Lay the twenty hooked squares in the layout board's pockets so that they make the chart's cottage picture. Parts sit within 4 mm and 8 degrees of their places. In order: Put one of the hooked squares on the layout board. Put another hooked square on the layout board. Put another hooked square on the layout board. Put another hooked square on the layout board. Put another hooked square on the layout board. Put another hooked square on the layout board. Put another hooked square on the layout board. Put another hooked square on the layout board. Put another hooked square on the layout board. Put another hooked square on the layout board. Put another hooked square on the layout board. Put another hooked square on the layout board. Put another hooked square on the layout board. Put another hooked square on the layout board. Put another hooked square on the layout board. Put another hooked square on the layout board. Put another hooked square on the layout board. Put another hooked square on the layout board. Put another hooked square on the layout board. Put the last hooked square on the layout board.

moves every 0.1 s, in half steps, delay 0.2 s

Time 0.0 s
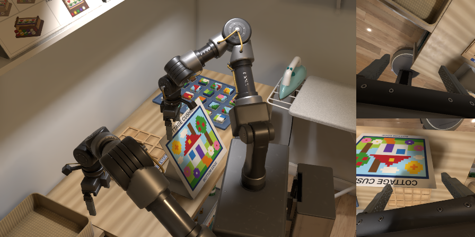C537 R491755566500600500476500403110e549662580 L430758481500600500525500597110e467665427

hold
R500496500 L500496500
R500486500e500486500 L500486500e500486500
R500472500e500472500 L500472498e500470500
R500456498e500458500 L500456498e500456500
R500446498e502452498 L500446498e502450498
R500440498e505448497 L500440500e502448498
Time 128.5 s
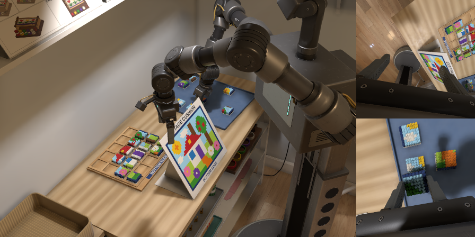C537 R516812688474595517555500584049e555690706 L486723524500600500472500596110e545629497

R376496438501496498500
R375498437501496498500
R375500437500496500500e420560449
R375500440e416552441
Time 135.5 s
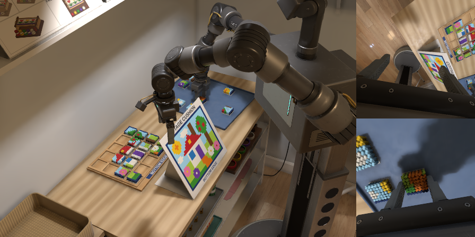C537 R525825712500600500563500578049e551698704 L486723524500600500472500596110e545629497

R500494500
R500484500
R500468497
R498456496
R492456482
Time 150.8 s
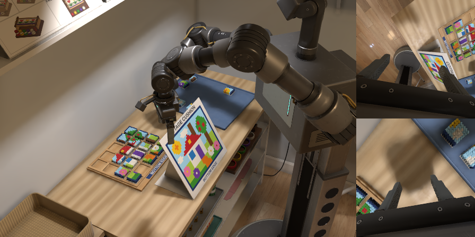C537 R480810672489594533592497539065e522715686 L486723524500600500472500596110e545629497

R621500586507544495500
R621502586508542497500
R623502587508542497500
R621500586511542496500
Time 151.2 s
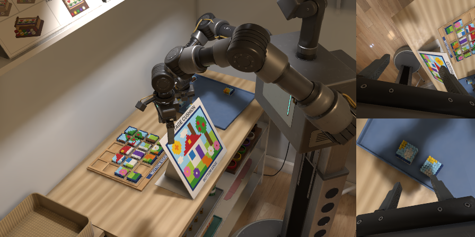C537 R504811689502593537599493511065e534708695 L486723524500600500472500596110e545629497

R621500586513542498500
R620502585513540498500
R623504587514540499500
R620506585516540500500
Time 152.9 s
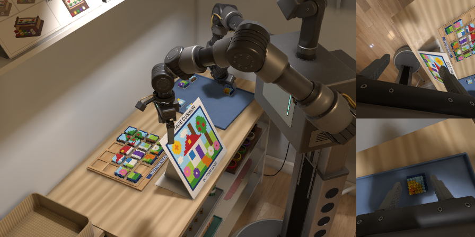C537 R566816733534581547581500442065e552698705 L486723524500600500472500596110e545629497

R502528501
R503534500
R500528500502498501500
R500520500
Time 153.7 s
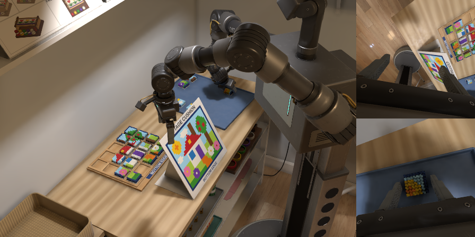C537 R566823734534581548582500442065e550704703 L486723524500600500472500596110e545629497

R501500498500500500460
R501500498500500500460
R501500498500500500460
R500498500500500500460
R500498500500502500490
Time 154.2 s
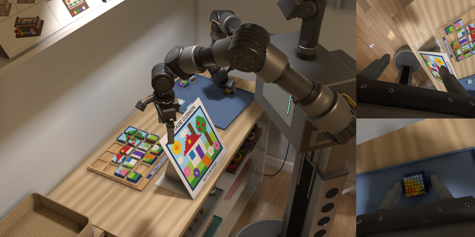C537 R566823733534581548582500442058e550705703 L486723524500600500472500596110e545629497

R500498500500502500490
R500498500500500500490
R500494500
R500484500
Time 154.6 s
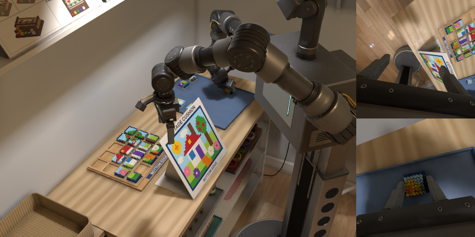C537 R566823734534581548581500442049e550705703 L486723524500600500472500596110e545629497

R500468500
R501458498
R501468498
R501486498
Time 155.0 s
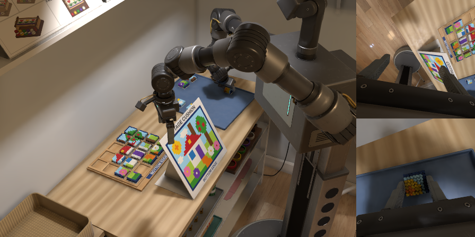C537 R566820734534581548582500442049e551702704 L486723524500600500472500596110e545629497

hold
hold
B500500501
B500500511
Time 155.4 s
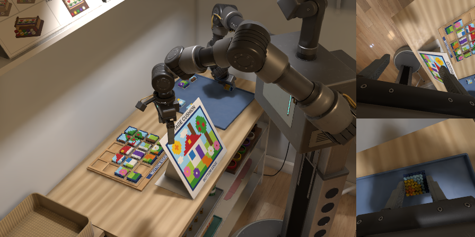C537 R566816733534581548582500442049e552698705 L486723524500600500472500596110e545629497

B500500529
R497498497 L501500496 B500500547
B500500554
L500502492 B500500550
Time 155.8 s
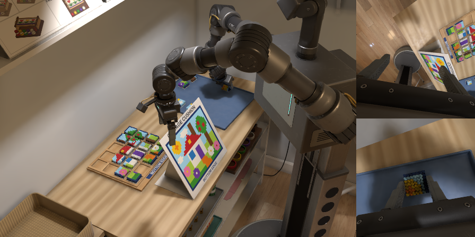C537 R560817732532581549584500445049e547698703 L487722520500600500469500595110e547629494

L500500497 B500500537
B500500518
hold
R504502505 L501498507
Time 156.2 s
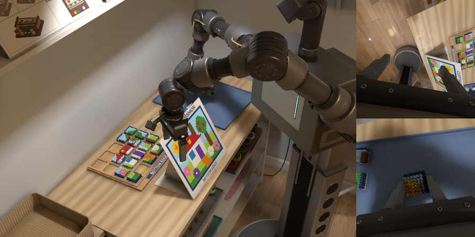C537 R536816722525581553590500457049e528698692 L493723501500600500456500590110e557629485

hold
hold
hold
hold
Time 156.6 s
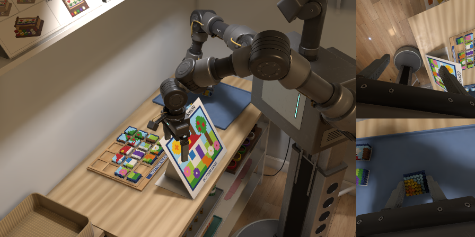C537 R535817722525581553591500458049e527698691 L494722502500600500455500589110e557629485

hold
hold
hold
hold
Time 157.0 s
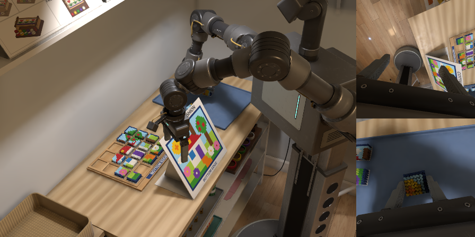C537 R535816722525581553591500458049e527698691 L494723501500600500455500589110e557629485

R491490489496494498500
R478482476491488495500
R460478460485478491500
R443480446478470489500
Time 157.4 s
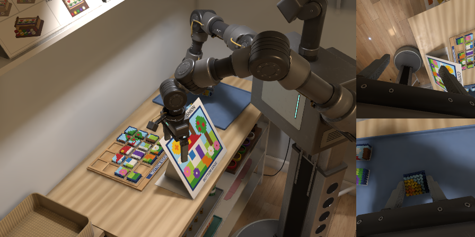C537 R535816721525581553591499459049e527698691 L494723501500600500455500589110e557629485

R425480427470458486500
R411478413466448484500
R401478400465440485500
R393480394463434486500
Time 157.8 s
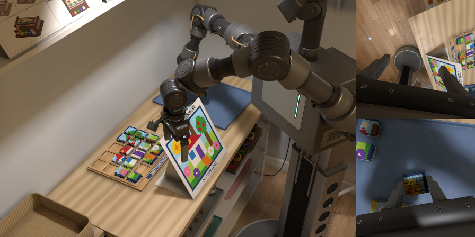C537 R525812711521586546597488478049e528693692 L494723501500600500455500589110e557629485

R392480392463432489500
R392482392465432492500
R392482392466430496500
R391482391468430498500
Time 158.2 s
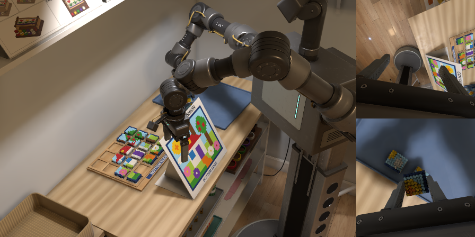C537 R505808692513594531595479524049e526693691 L494723501500600500455500589110e557629485

R389482392470428501500
R390482391470426504500
R392482392474426509500
R390480391473426511500
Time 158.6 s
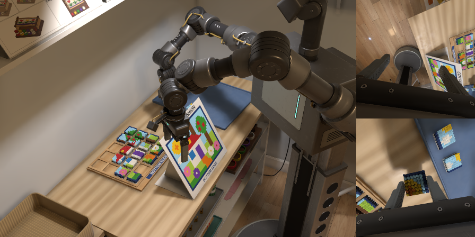C537 R483804671504599514572488568049e521698688 L494723501500600500455500589110e557629485

R390482391477428516500e450528458
R391482391477428519500
R388480390479426522500
R390480391482428525500
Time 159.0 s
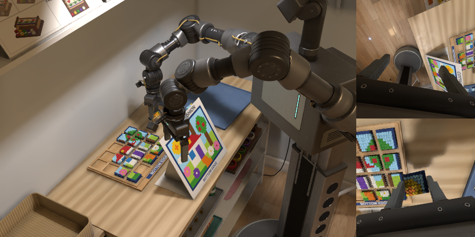C537 R462800650495600496531506595049e512704681 L494723501500600500455500589110e557629485

R390480391483428529500
R392482392484430531500
R392482392487430534500
R392480392487432539500
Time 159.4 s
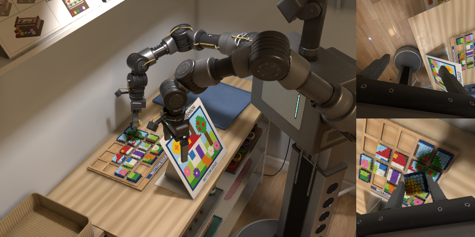C537 R441797628486597478481519596049e502709670 L494723501500600500455500589110e557629485

R396480397489436540500
R402482405492442540500
R415484417493450536500
R429488431497460531500
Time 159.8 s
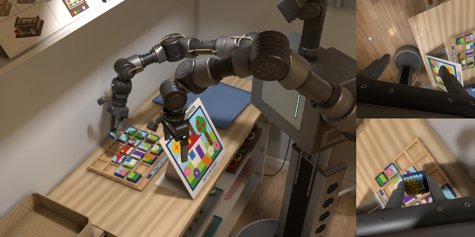C537 R420793608478589461436517575049e491713654 L494723501500600500455500589110e557629485

R448490449496472524500
R464494465498480517500
R481496482499490511500
hold
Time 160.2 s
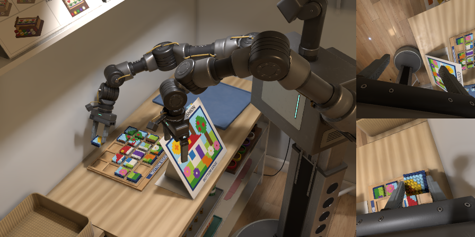C537 R406790593473583451415504553049e484713637 L494723501500600500455500589110e557629485

hold
hold
hold
R502504499 L502504499
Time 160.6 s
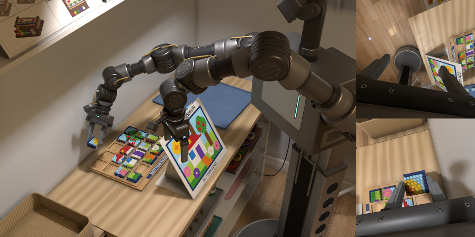C537 R403790591471581449413500549049e483713634 L494723501500600500455500589110e557629485

R502514499e499512498 L502516499e500516500
R502530499e499528498 L500532500e500532500
R500548500e497542497 L500548500e497546500
R498554501e499546496 L497552500e497548500
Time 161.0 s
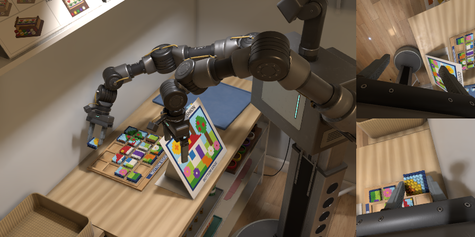C537 R403791591471581449413500549049e483714634 L494724501500600500455500589110e557630485

R500550500e499546496 L500550500e499546498
R500542500e499544498 L500544500e500544500
R500538500e500542500 L503540500e502542499
R501542502e500542500 L502540499e500544500
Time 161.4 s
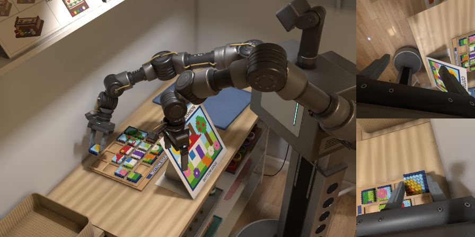C537 R403801591471581449413500549049e483723634 L494733501500600500455500589110e556639485

R500542500e500542500 L500542500e500542500
R500542500e500540500 L499542498e501542502
R500538500e498540501 L500540500e501542502
R502528499e501534507 L502528499e507536502
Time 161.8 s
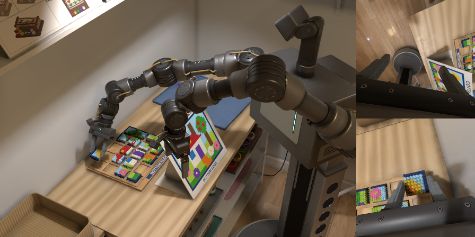C537 R403809591471581449413500549049e483731634 L494741501500600500455500589110e556647485

Re501520507 Le507522499
hold
hold
hold
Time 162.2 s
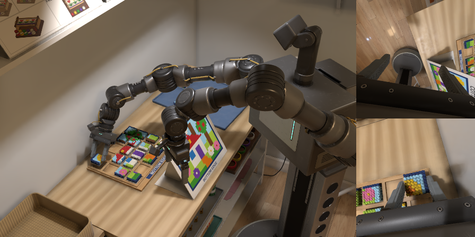C537 R403815591471581449413500549049e483738635 L494747501500600500455500589110e557654485

R500502500
L500502500
R501510502500498500500
R501526502
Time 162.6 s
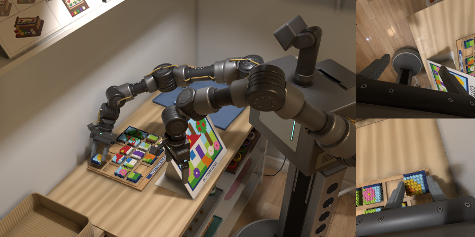C537 R403814591471581449413500549049e483738635 L494747501500600500455500589110e557654485

R500534500
R500530500
R500520500
R500514500500500500510
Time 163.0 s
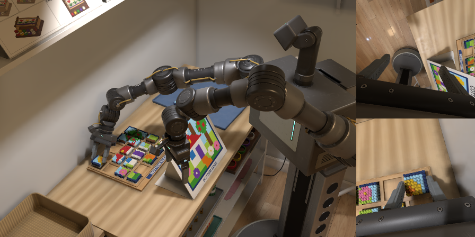C537 R403818591472581449412500548049e482740632 L494747501500600500455500589110e557654485

R500508500500500500505
hold
hold
hold
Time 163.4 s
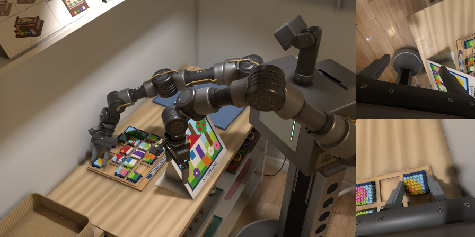C537 R403821592472581448412500548059e482741629 L494747501500600500455500589110e557654485

hold
hold
R500494500
R500488500
R500474500
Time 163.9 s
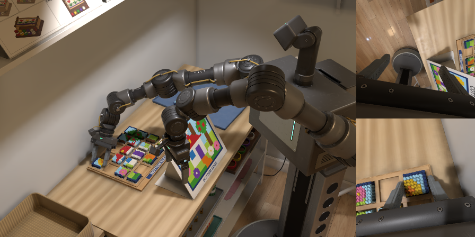C537 R403822591472581449412500548054e482741629 L494747501500600500455500589110e557654485

R500460500
R509456511
R524466527503500497511
R540478550505502496500
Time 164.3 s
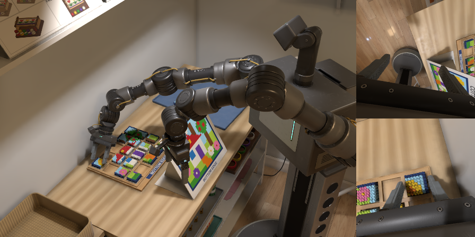C537 R403817591471581449413500548054e482739632 L494747501500600500455500589110e557654485

R554484567506502495500
R568490587508502494500
R579490601508502494500
R588494609509502492500
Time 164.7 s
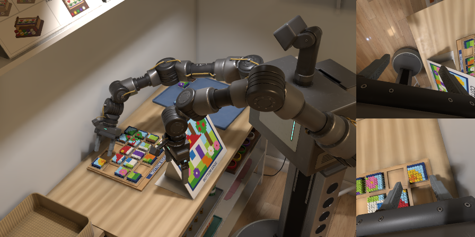C537 R409812599472583451413500549065e487735647 L494747501500600500455500589110e557654485

R590494610509502492500
R590496610509500492500
R587498610509502492500
R587500610509502492500
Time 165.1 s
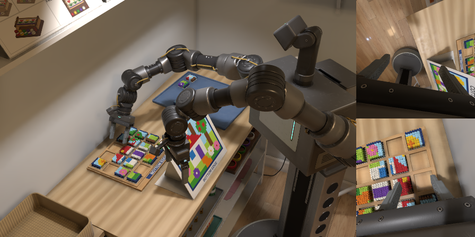C537 R425811620475587457414500551065e499731667 L494747501500600500455500589110e557654485

R589500613511502491500
R591500612512502493500
R588500609511502494500
R588502609509502492500
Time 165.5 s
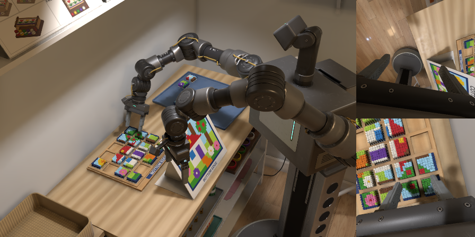C537 R442811641479591464415501552065e513724682 L494747501500600500455500589110e557654485

R588502612509502492500
R587504610509502492500
R588506612512502493500e560460529
R588506609512502493500e559468525
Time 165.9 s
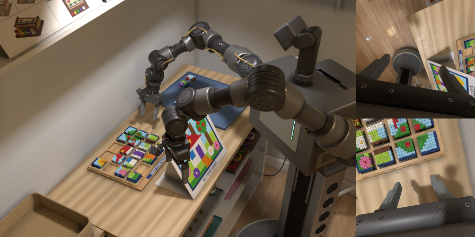C537 R459811663482594470415501553065e526715691 L494747501500600500455500589110e557654485

R588506609511504494500e555466520
R584508607511504494500e544466513
R582510604511502494500e536472509
R572514591509502495500
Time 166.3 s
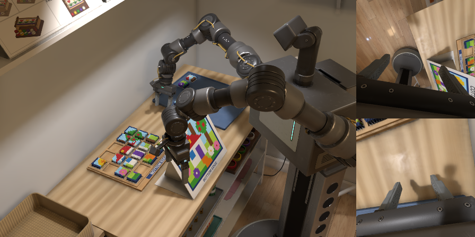C537 R476812684486596478416500555065e538708696 L494747501500600500455500589110e557654485

R560512577507502497500
R545516556505502496500
R532516539505502496500
R518514522
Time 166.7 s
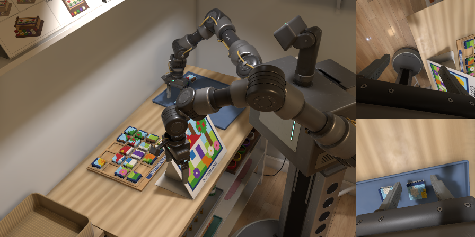C537 R491815702489598484417500556065e544704698 L494747501500600500455500589110e557654485

R508508509
hold
hold
hold
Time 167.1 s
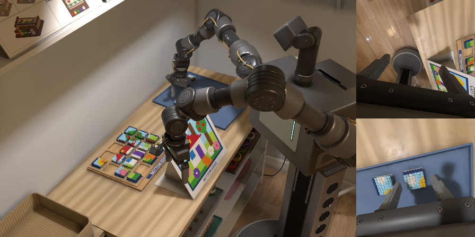C537 R495817708490598486418500557065e544704698 L494747501500600500455500589110e557654485

hold
R502512496
R503526495
R505532496
R502528499
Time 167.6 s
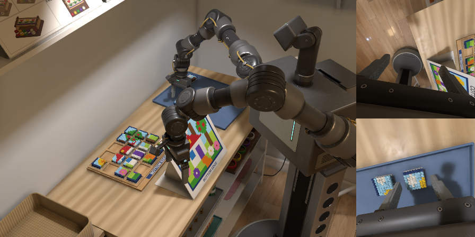C537 R495820707490598486418500557065e543705698 L494747501500600500455500589110e557654485

R501520502
R500514500500500500460
R502506499500500500460
R502502499500498500460
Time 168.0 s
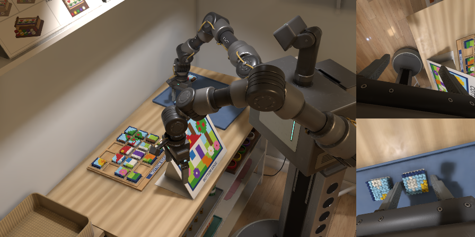C537 R496824707490598486418500557065e541707697 L494747501500600500455500589110e557654485

hold
R500500500500500500460
R500498500500502500490
R500498500500500500490
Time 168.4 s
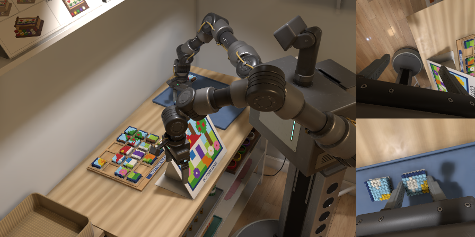C537 R496825707490598485417500556049e541708697 L494747501500600500455500589110e557654485

R500492500500500500490
R500484500
R500468500
R499456496
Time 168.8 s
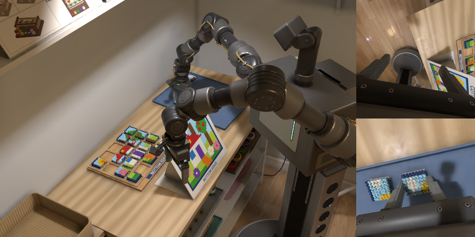C537 R496824707490598485418500557049e541707697 L494747501500600500455500589110e557654485

R490456482e522484505
R478466464500498500500e510494502
R461478439
R450484422
